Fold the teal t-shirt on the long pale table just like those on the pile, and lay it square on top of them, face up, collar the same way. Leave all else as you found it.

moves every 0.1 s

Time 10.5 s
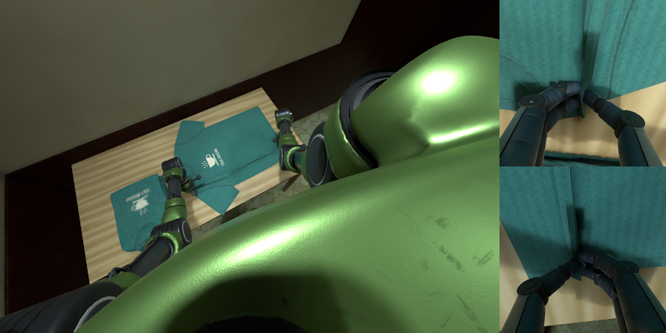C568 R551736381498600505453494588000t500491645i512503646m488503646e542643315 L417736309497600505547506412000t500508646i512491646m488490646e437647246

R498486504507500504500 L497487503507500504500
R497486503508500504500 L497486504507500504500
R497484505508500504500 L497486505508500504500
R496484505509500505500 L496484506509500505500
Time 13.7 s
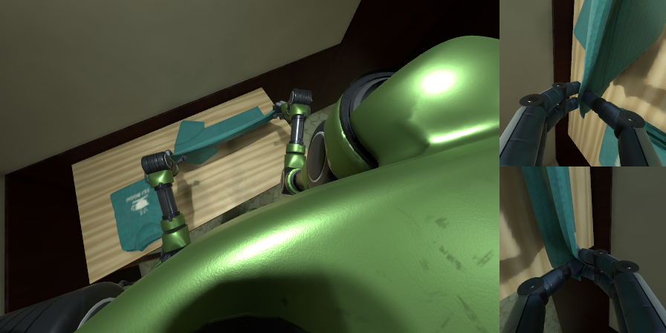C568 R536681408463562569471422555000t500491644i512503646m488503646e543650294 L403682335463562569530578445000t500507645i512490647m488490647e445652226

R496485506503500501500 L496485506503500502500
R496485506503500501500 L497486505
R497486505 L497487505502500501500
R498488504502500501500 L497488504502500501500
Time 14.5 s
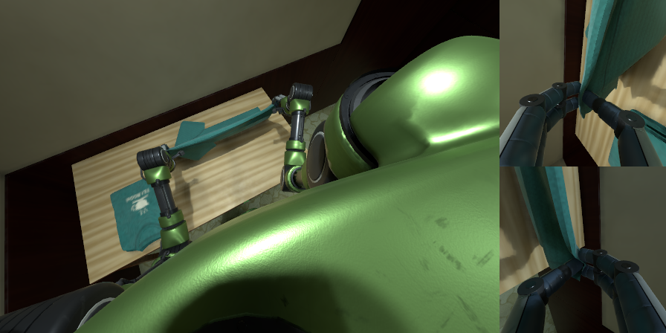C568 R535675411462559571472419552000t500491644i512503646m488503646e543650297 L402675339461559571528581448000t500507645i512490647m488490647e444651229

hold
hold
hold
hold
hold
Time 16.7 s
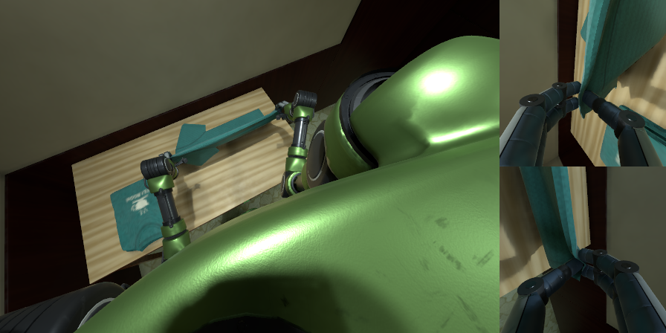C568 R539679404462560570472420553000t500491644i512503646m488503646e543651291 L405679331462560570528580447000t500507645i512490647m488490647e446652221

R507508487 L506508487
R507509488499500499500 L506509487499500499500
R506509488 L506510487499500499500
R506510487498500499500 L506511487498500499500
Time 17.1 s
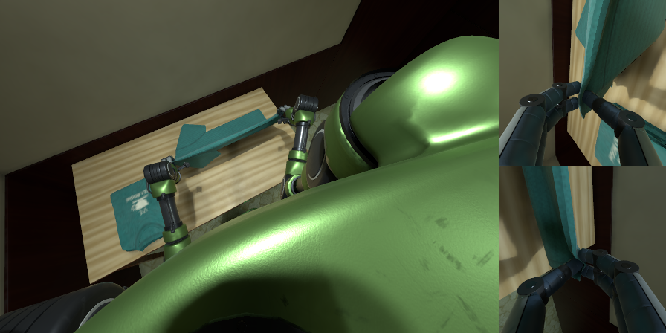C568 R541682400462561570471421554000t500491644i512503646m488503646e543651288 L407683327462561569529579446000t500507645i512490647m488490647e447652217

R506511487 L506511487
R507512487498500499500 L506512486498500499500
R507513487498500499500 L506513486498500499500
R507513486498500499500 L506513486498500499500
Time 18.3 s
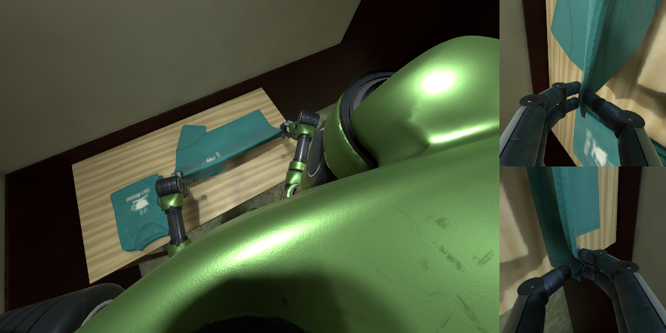C568 R548698387465568564468427560000t500491644i512503646m488503646e541652278 L414698314465568564532573440000t500507645i512490647m488490647e450651206

R508515486498500498500 L507516486497500498500
R508516486498500498500 L507516486497500498500
R507516486497500498500 L506516486497500498500
R507516486 L506516486
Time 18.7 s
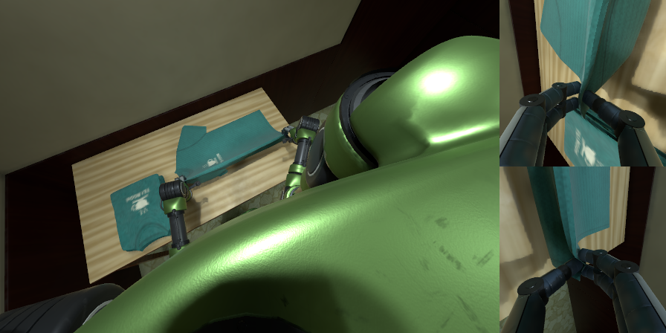C568 R551704383467571562466430562000t500491644i512503646m488503646e541652276 L416704309467571562534570437000t500507645i512490647m488490647e451651203

R507515486497500499500 L507516486497500499500
R507516486497500499500 L507516485497500499500
R507516486497500498500 L507516486497500498500
R507516487497500498500 L506516486497500498500
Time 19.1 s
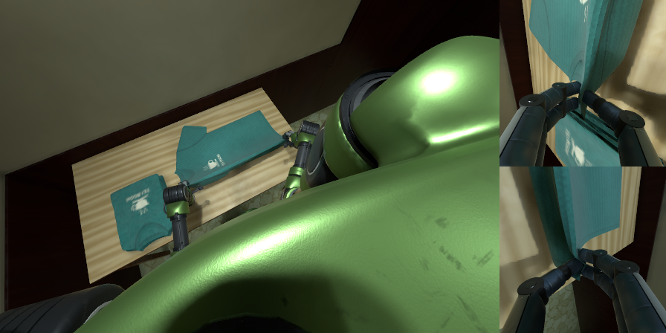C568 R553710378468574560465432565000t500491644i512503646m488503646e540652274 L419710305468574559535567435000t500507645i512490647m488490647e452650200

R507515487497500498500 L506516487
R506515487 L506516486497500499500
R506515487498500498500 L507515487497500499500
R506515487498500498500 L507515487497500498500
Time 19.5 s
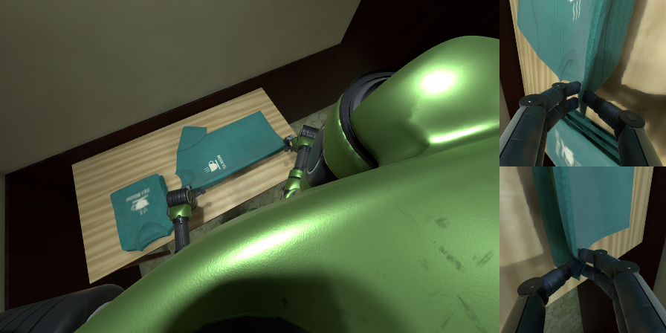C568 R556715374469576557464435567000t500491644i512503646m488503646e539652272 L421715301469576556536564433000t500507645i512490647m488490647e452650198

R506515488497500498500 L506515488
R506515488497500499500 L506515488498500498500
R506515489497500499500 L506515488498500499500
R506515488 L506515488497500499500
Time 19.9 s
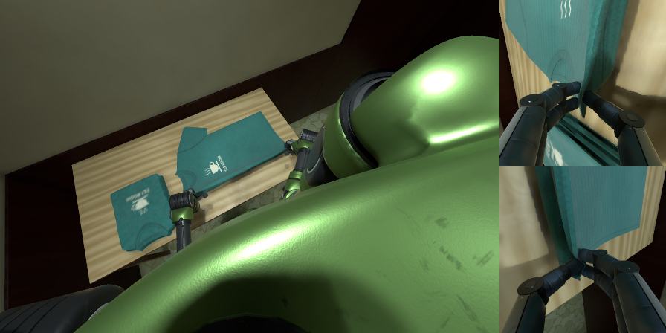C568 R558721370470578555463438569000t500491644i512503646m488503646e539652272 L423721297470578554537562431000t500507645i512490647m488490647e452649196

R506514488498500498500 L506514489497500499500
R505513488498501498500 L505513489
R505513489497501498500 L505513489498500498500
R505513490 L505513489498500498500
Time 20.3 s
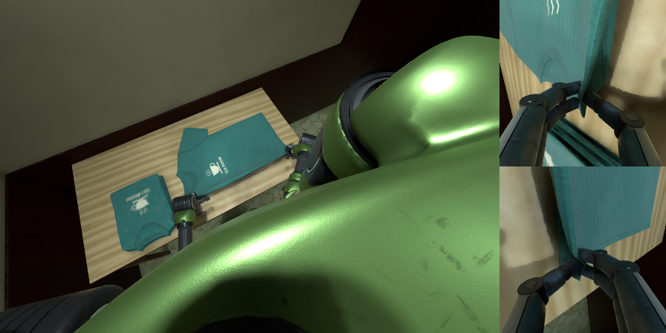C568 R559726366472580553462440571000t500491644i512503646m488503646e539652271 L425726293472580552538559429000t500507645i512490647m488490647e452649195

R505512490498500499500 L505512490
R505512490498500499500 L506512490498500499500
R505511490498500499500 L505511490498500499500
R505510491498500499500 L505510490
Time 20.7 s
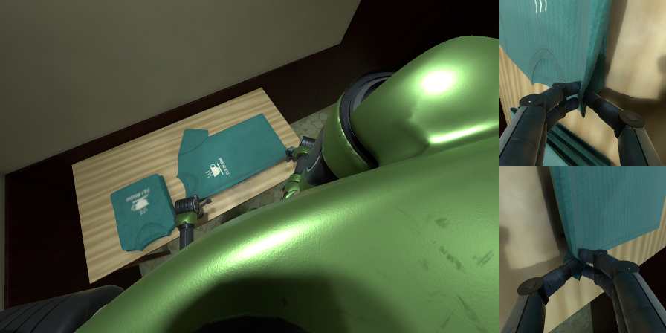C568 R561730363473582551461442572000t500491644i512503646m488503646e538652271 L427730290473582550539557428000t500507645i512490647m488490647e452649194

R504509490 L505510490498500499500
R504508491499500499500 L505509491
R504508491499500499500 L505508491
R504508492499500499500 L505508491499500499500
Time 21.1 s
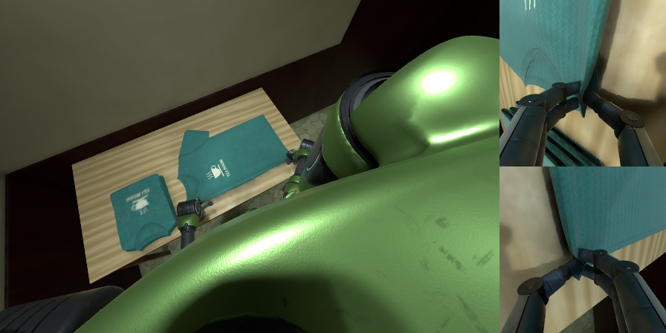C568 R562733360473583549461444573000t500491644i512503646m488503646e538652270 L429733287473583549540556427000t500507645i512490647m488490647e452648193

R504508491499500499500 L504508492
R504507492499500499500 L504507493498500499500
R503504494499500499500
hold
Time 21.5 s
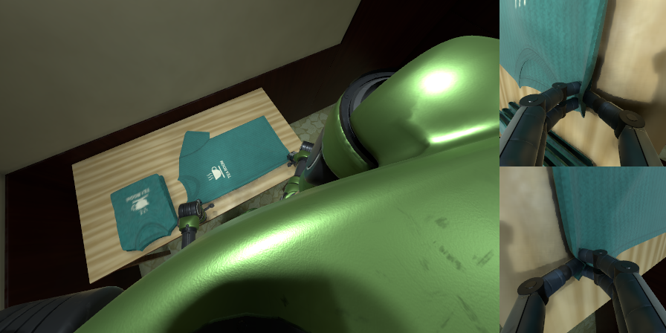C568 R564736358474584548460445574000t500492644i512503646m488503646e538652270 L430736285474584548540554426000t500507645i512490647m488490647e452648192

hold
L500500499
hold
hold
hold
hold
R500500500
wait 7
Rt500523487i500483490m500482490 Lt500475484i500519490m500520490
Rt500506495i500500497m500500497 Lt500493494i500504496m500504496
Rt500485500i500520500m500520500 L500499499t500516500i500486500m500486500
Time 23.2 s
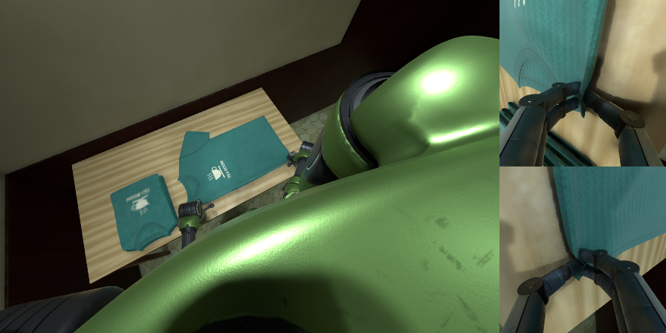C568 R564736358474584548460445574000t500492644i512504646m488504646e538652270 L430736285474584547540554426000t500507645i512490646m488490646e452648192

Rt500477501i500526501m500521500 Lt500524500i500479500m500480500
Rt500474502i500528501m500527501 Lt500527501i500477501m500478501
Rt500486502i500515501m500516501 Lt500515501i500487501m500487501
Rt500490501 Lt500510501i500496500m500495500
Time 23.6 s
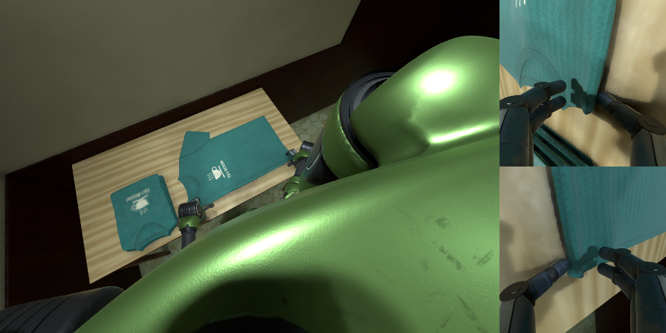C568 R564735359474584549460445574038t500475644i512530646m488528646e538652270 L430735285474584548540554426040t500526644i512469646m488470647e452648192

Rt500490502m500502500 Lt500509501
R500501498t500489502i500499500 Lt500510502i500501500m500501500
Rt500488502 L501501498t500511502
R501501497t500487502 L501501497t500511502
R501500496t500486502 L502500496t500512502
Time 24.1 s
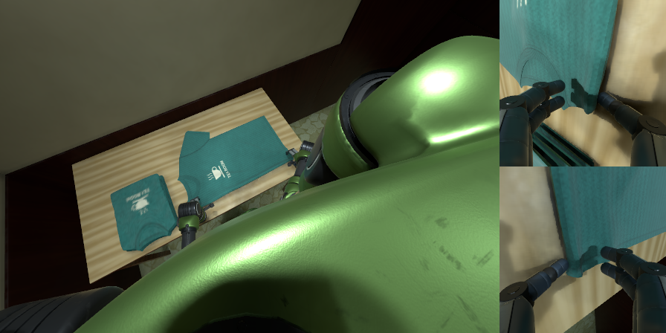C568 R564735359474584549460445574040t500473644i512531647m488530647e538652270 L430735285474584548540554426041t500528644i512470646m488470647e452648192

R502500495t500486502 L503500495t500512502
R502500494t500486502 L503499495t500512502
R502500494t500487502 L503499494t500511502
R502499493 L503499494t500511501
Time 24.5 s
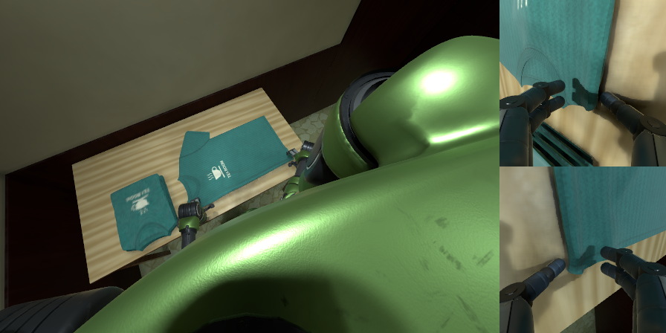C568 R565734358475584549460445573045t500468645i512531647m488530647e537652269 L431734284474584548540554426045t500532646i512470647m488470647e452648191

R502498493 L503498494
R503498493 L503497494
R502497495 L503497495t500506501
R502496496t500494500 L502496496t500503500
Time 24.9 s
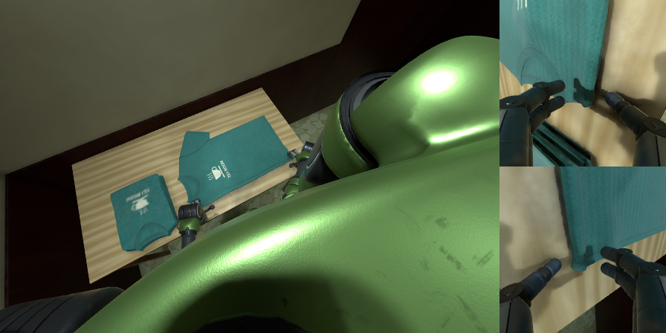C568 R565733356474584548460445574051t500463646i512531647m488530647e536651268 L431733283474584547540554426052t500538646i512470647m488470647e452647189

R501495497t500497500 L501495498500501500500t500501500
R500494499500501501500t500501500 L501493499500501501500t500496500
R500492500499502501500t500507500 L500492499499502501500t500493499
R499490500498503502500t500508499 L500490500499503501500t500493499
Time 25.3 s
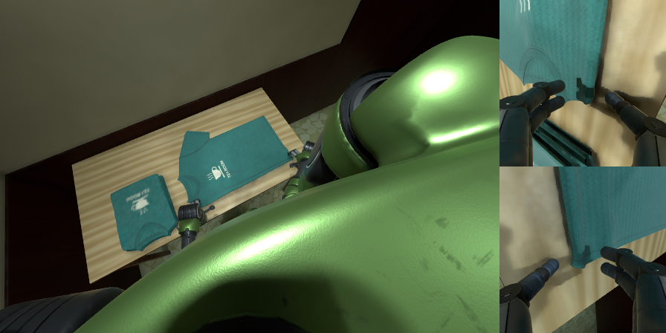C568 R565731355474584548461445574052t500461647i512531647m488530647e536651267 L432731282474584547539554425050t500536646i512470647m488470647e452647188

R499489500498504502500t500507499 L499489500498504502500
R499488501497505502500 L499489501497505502500
R499489501497506502500 L499490501497506503500t500499500
R499490502496506503500 L499490502496507503500
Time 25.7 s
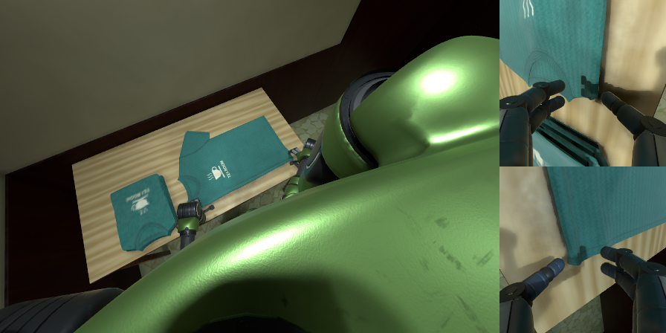C568 R565727356475585547467447578045t500468646i512531647m488530647e536651268 L431727282475585546533552422045t500532645i512470647m488470647e451647188

R499491502496507503500 L499491502496508503500
R499492503496508504500 L498492503496508503500
R499493504495510504500 L499493505495510504500
R499493506494512505500 L499493507494512505500
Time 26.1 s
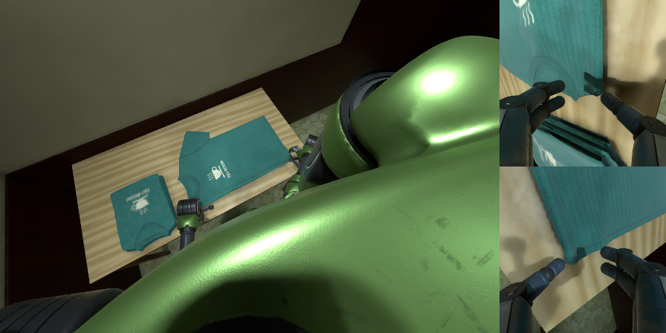C568 R565724357476586545477450583045t500468646i512531647m488530647e537652270 L431724283476586544523549416045t500532645i512470647m488470647e450648190

R499493509493514506500 L499493509494514506500
R499493511493515506500 L498494510493515506500
R498494512493516507500 L498494512493516506500
R498494512492518507500 L499494513492518507500
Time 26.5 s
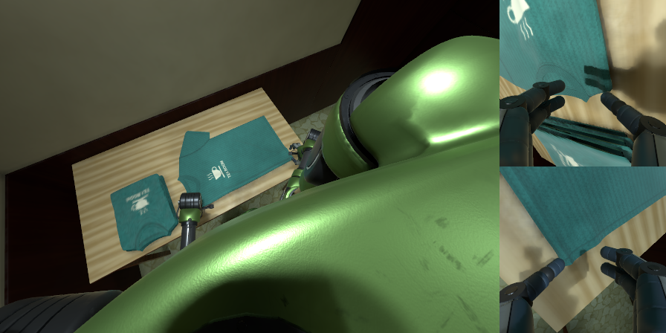C568 R564722360478588542496456590045t500468646i512531647m488530647e540652275 L431722287478588541504543410045t500532645i512470647m488470647e449649195

R498494513492519507500 L499494514492519507500
R499494514492520507500 L499495514491520507500
R499495514492520507500 L498495514492520507500
R499496514491520507500 L498496514492520507500
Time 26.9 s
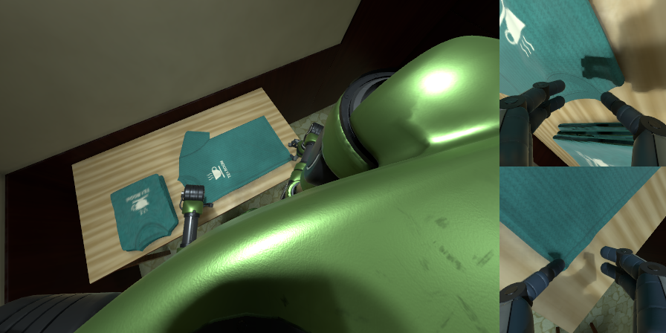C568 R564721365480590538521466592045t500468646i512531647m488530647e543652282 L430720292480591537479533408045t500532645i512470647m488470647e447650202

R499496513492520507500 L499497514492520506500
R499497513492520506500 L499498513492520506500
R499498512493520506500 L499499512492520505500
R499498512493519505500 L499499512493520505500
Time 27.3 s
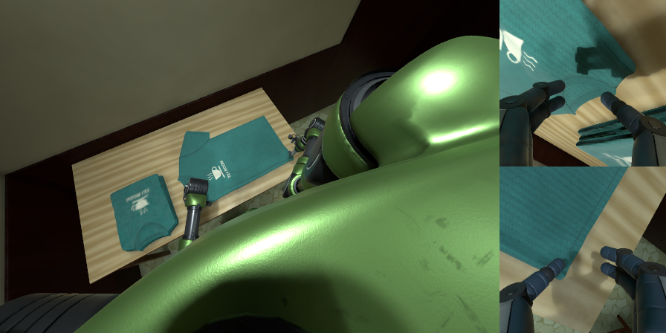C568 R564720370482593534545477586045t500468646i512531647m488530647e546651288 L430720297482593533455522413045t500532645i512470647m488470647e447651208

R498499511493519505500 L499499511493519505500
R499499511493519505500 L499499511493519505500
R499499511493520505500 L499500511493519504500
R500499512493520504500 L500500512493520504500
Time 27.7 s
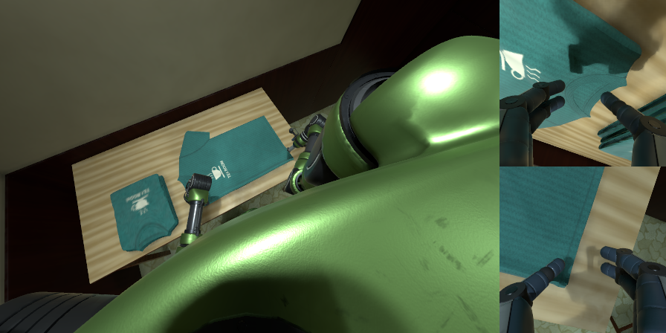C568 R563720374484594529565487575045t500468646i512531647m488530647e548650293 L429720301484594529435512425045t500532645i512470647m488470647e447652213

R499499512493520504500 L500500512493521504500
R499499512493520504500 L500500512493521504500
R499499511493521504500 L499500512493521503500
R499499512494521503500 L499500512493521503500
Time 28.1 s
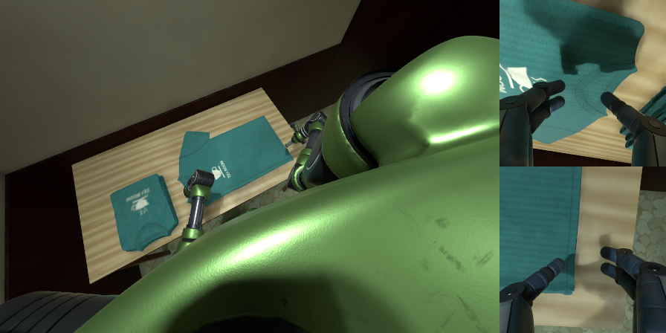C568 R563720378487596524582497558045t500468646i512531647m488530647e550649297 L429720305487596524418503443045t500532645i512470647m488470647e447652217

R499500512494521503500 L499500512494521503500
R499500511494521502500 L499500512494521503500
R500500511494521502500 L500500511494521502500
R500499511494521502500 L500500511494521502500
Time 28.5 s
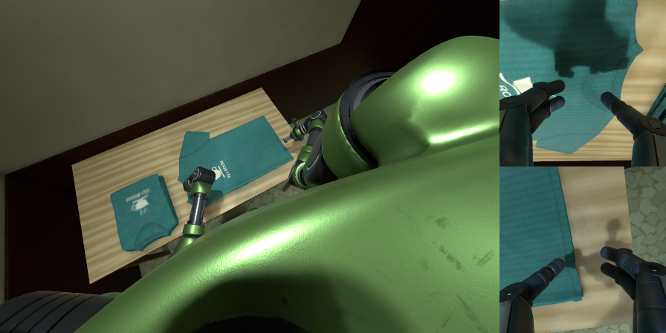C568 R563720383490598520594503535045t500468646i512531647m488530647e551648300 L429720310489598519406497465045t500532645i512470647m488470647e447652220

R500499511494521502500 L500500511494521502500
R499500510495521502500 L499500511495521502500
R499500510495521502500 L499500510495520501500
R499499510496520501500 L499501509496520501500
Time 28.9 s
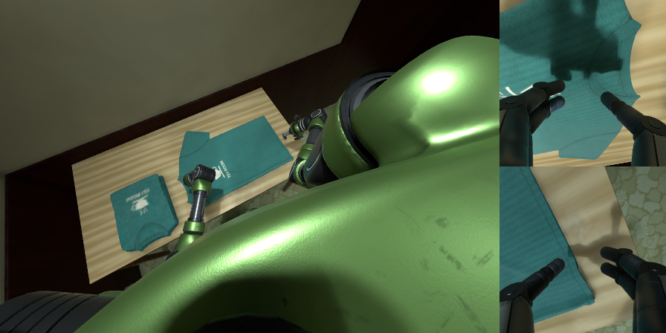C568 R563721387492599515599507510045t500468646i512531647m488530647e552648302 L429720314492599514401493490045t500532645i512470647m488470647e447652222

R500499510496520501500 L499501509496519501500
R500500509496519501500 L500500509496519501500
R499500508496519501500 L500500509496519500500
R499500507497518501500 L500500508497519500500
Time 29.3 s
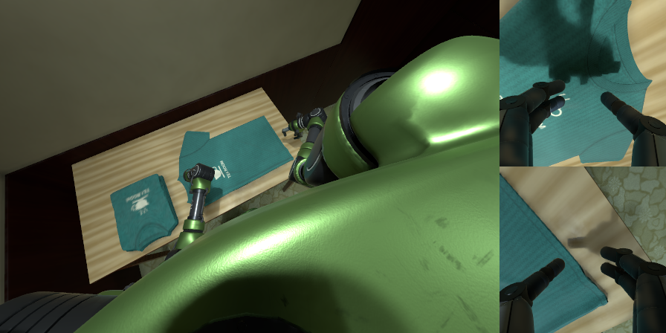C568 R563721390494599511599508486045t500468646i512531647m488530647e552647304 L429721317494599510401492514045t500532645i512470647m488470647e447652224

R499500507497518500500 L499501508497519500500
R499500507497518500500 L499501507497518501500
R499500507497518500500 L499501507497518500500
R500501507498518500500 L500501507497517500500
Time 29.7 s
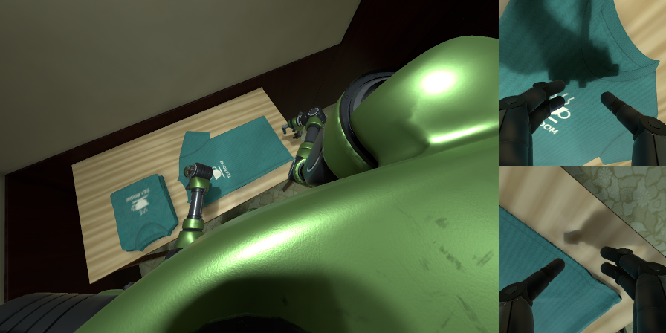C568 R563721393496600508593507465045t500468646i512531647m488530647e551647304 L429721320495600507407493536045t500532645i512470647m488470647e447652225

R500501507498518500500 L499501507498517500500
R500501507498517500500 L500502507498517500500
R499501506497517500500 L500502506498517500500
R499501506498517500500 L500502506498517500500
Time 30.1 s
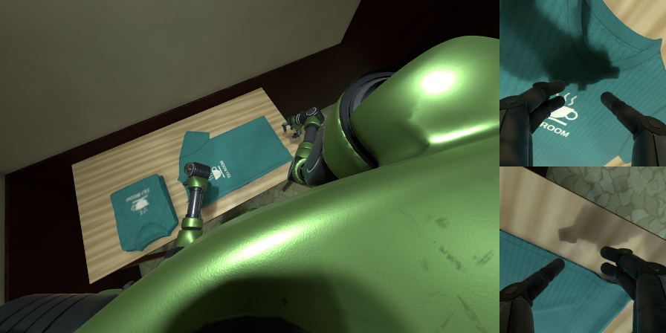C568 R563722396497600505584506446045t500468646i512531647m488530647e551647304 L429722323497600505416495554045t500532645i512470647m488470647e447652226

R499501506498517499500 L499501506498517499500
R499501506498516499500 L499501506498516499500
R499502505498516499500 L499502506498516499500
R499502505499516500500 L499502505498516499500
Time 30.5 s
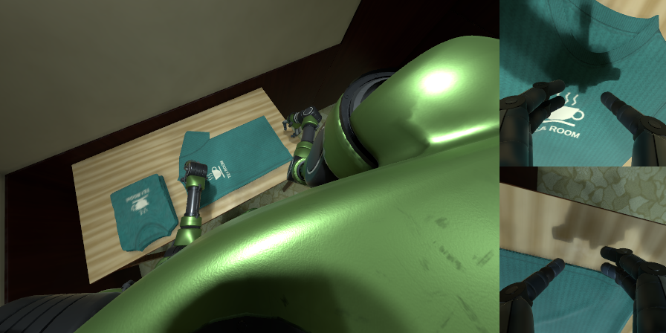C568 R562723398498600503571503430045t500468646i512531647m488530647e550647304 L429723326498600502429497570045t500532645i512470647m488470647e447651227

R500502505499516499500 L499503505499516499500
R500502505499515499500 L500502505499516500500
R500502504499515499500 L500502504499515500500
R499502504499515500500 L500502504499515499500
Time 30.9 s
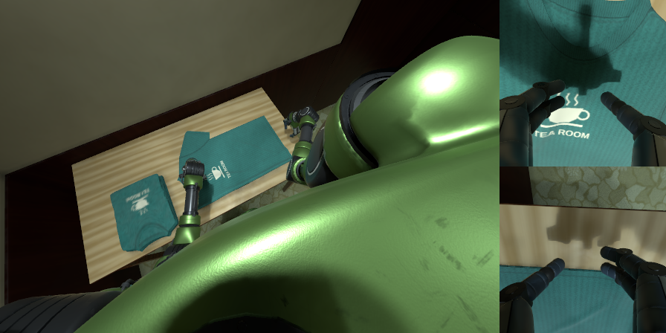C568 R563724400500600501557501418045t500468646i512531647m488530647e549647305 L429724328499600500443499582045t500532645i512470647m488470647e446651228

R499501503499512500500 L499502503499512499500
hold
R500499500500503499500
hold
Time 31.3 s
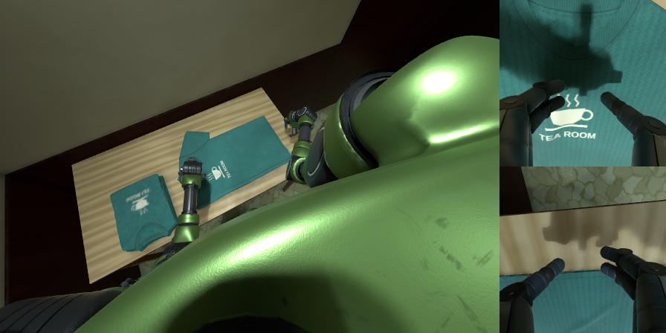C568 R563725401500600500548500412045t500468646i512531647m488530647e549647305 L429725329500600499452500588045t500532645i512470647m488470647e446651229

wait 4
R499499498
hold
hold
hold
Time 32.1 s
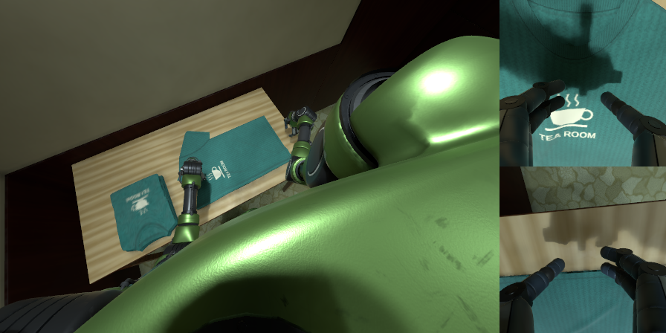C568 R562725401500600500548500412045t500468646i512531647m488530647e549647304 L429725329500600500452500588045t500532645i512470647m488470647e446651229

B501501500
B508505500
B520512500
R497499500500500500500 B532519500
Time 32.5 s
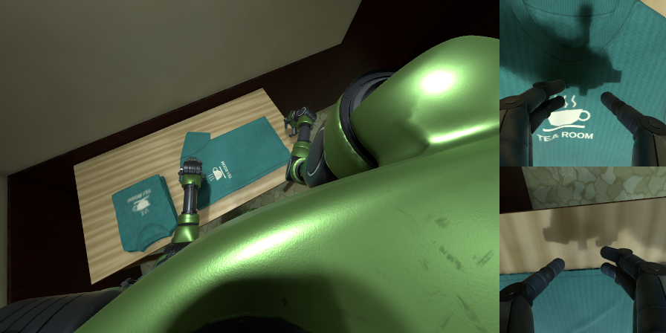C568 R561725402500600501548501412045t500468646i512531647m488530647e546647306 L427724330499600500452500588045t500532645i512470647m488470647e443651231

B541525500
L495503502 B546528500
B545528499
R501499499 B537523499
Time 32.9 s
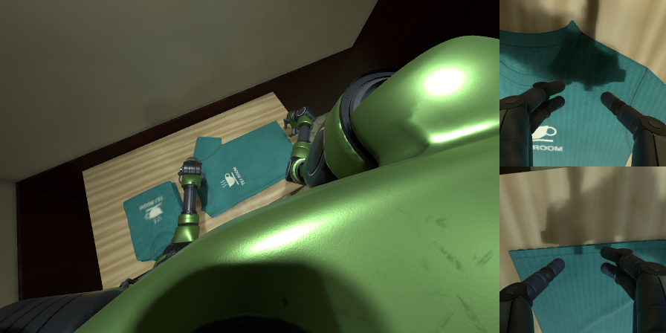C569 R563725401500600500548500412045t500468646i512531647m488530647e550647304 L430725328500600499452501588045t500532645i512470647m488470647e447651228

B526516500
B512507500
hold
hold
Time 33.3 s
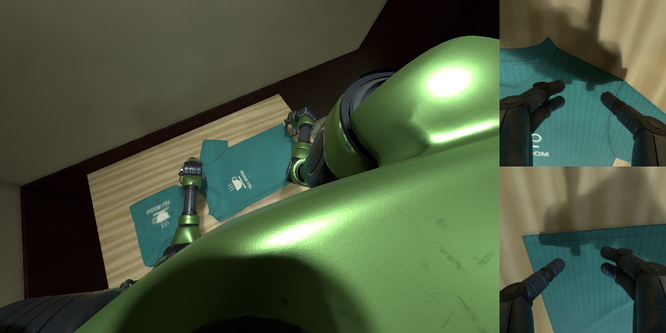C569 R564724400500600500547500412045t500468646i512531647m488530647e551647303 L431725328500600500452500588045t500532645i512470647m488470647e448651227

hold
hold
hold
hold
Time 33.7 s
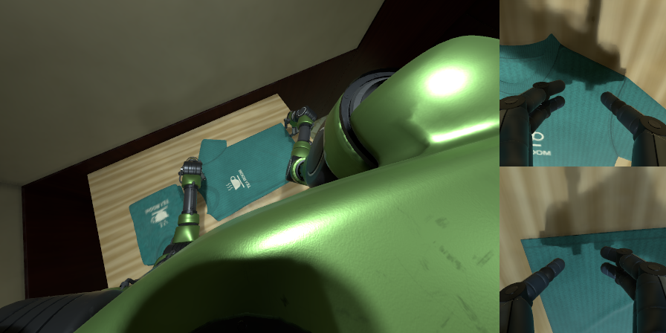C568 R562725401500600500548500412045t500468646i512531647m488530647e548647305 L429725329500600499452500588045t500532645i512470647m488470647e445651229

hold
hold
hold
hold
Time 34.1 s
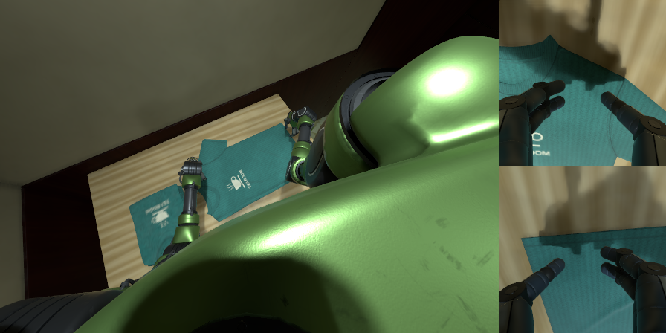C568 R562725401500600500548500412045t500468646i512531647m488530647e549647304 L429725329500600500452500588045t500532645i512470647m488470647e446651229

hold
hold
R499501499 L499502499
R499503498 L499504498
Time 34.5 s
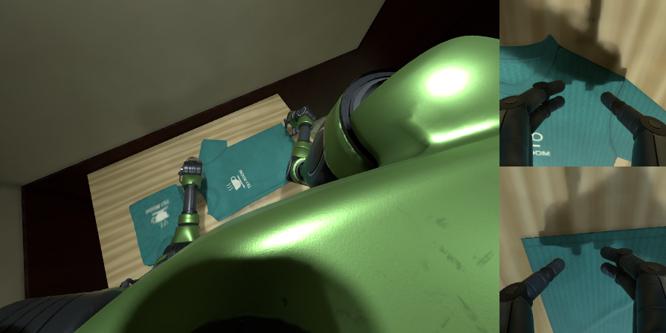C568 R562725401500600500548500412045t500468646i512531647m488530647e549647304 L429725329500600499452500588045t500532645i512470647m488470647e446651229

R499507497 L499507498
R498511497 L499511498
R497514498499500499500 L498514498
R496516498 L497517498500500499500
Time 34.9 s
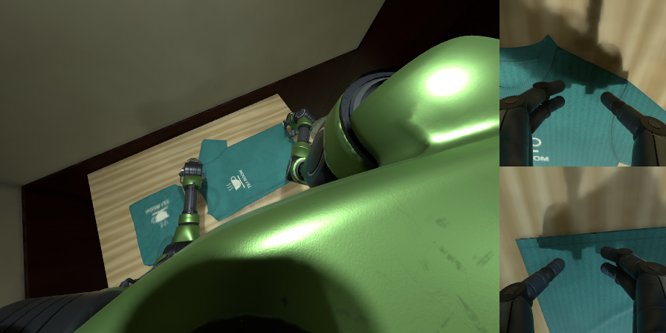C568 R562729401500600500548500412045t500468646i512531647m488530647e549647305 L429728329500600499452500588045t500532645i512470647m488470647e446651230

R496515498 L497517499
R497514498 L497515498
R498511498 L498511498
R499507498 L499508498500501500500
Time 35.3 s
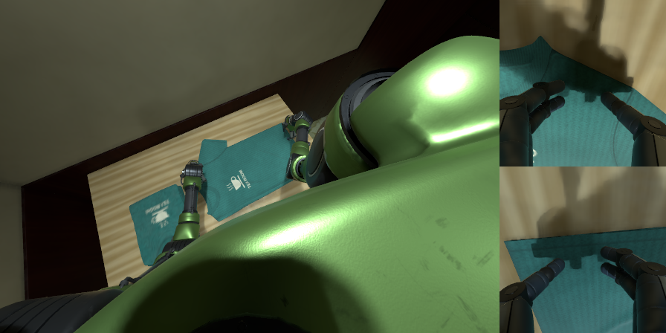C568 R561734400501600499548499412045t500468646i512531647m488530647e549646307 L428734328501600499452501588045t500532645i512470647m488470647e445651231

R499503498
hold
hold
hold
R500500498 L499500499
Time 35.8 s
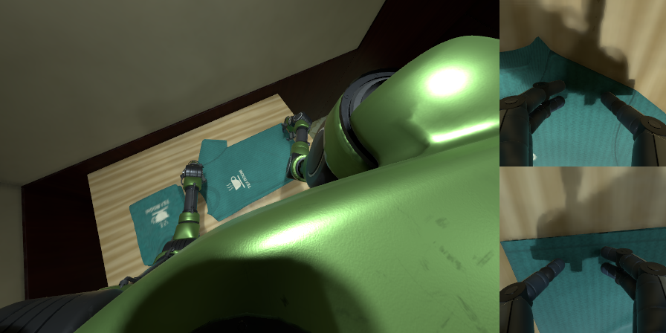C568 R561735400501600499548499412045t500468646i512531647m488530647e549646307 L428735328501600499453501588045t500532645i512470647m488470647e445651232

R500501498
R500503498 L500501499
R500503499 L500501499
R500503499 L500501499
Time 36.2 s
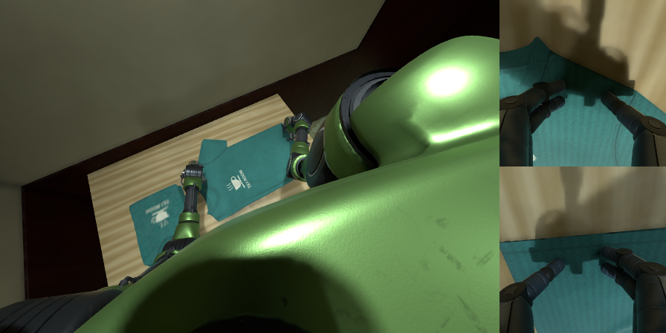C568 R561736400501600499548499412045t500468646i512531647m488530647e549646308 L428736328501600499453501588045t500532645i512470647m488470647e445651232

R500503499 L500501499
R499503499
R499503499 L500501499
R499503499
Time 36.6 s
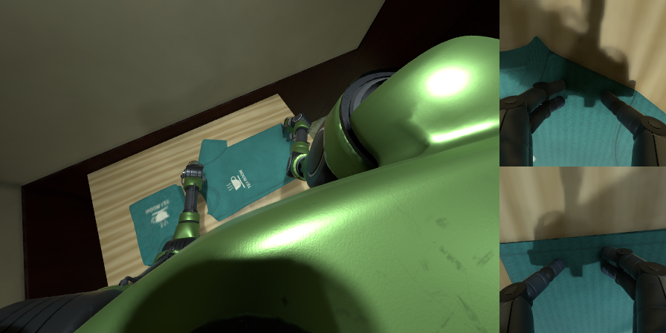C568 R561738400501600499547499412045t500469645i512531647m488531647e549646309 L428736328501600499453501588045t500532645i512470647m488470647e445651232

R500503499 L499501498
L499502498
R500502498
L500501500
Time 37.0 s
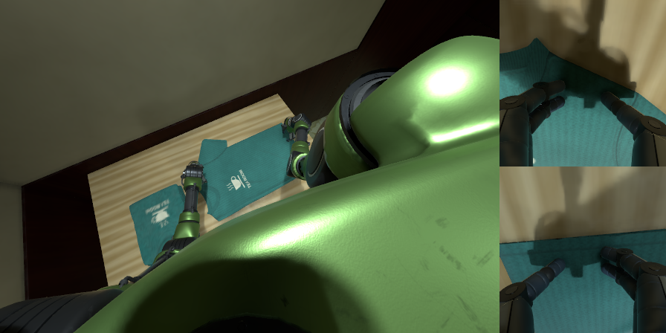C568 R561738401501600500547499412045t500469645i512531647m488531646e549646310 L428737328501600499453501588045t500532645i512470647m488470647e445651233

hold
L501501500
hold
L500501499
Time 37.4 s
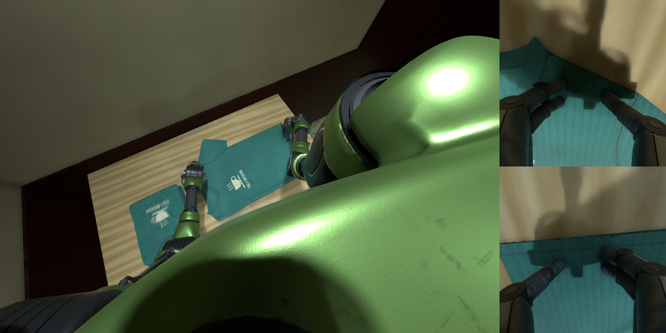C568 R561738401501600500547499412045t500469645i512531647m488531646e549646309 L428737329501600499453501588045t500532645i512470647m488470647e445651233

hold
hold
Ri500499500 L500501499
Rt500499501m500499501
L500502499
L500502499
Rt500499500 L500503499
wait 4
